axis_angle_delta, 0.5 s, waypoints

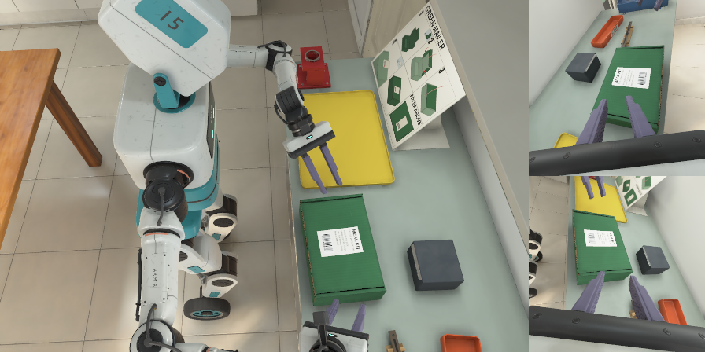R 452 -462 198, 39 63 -67, 92 -30 25, 50. L 455 -118 170, 40 -62 -67, -90 -41 -16, 38. Base. Camera 288 -706 1179, -1 53 -85, 100 -4 -4

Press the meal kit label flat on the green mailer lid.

right position: 0.1 0.1 0.0; rotation: -0.87 -0.48 0.06 0.2
left position: -2.5 6.9 2.6; rotation: 0.59 -0.80 0.06 6.0; gripper: 5.0
base: 0.0 0.0 0.0
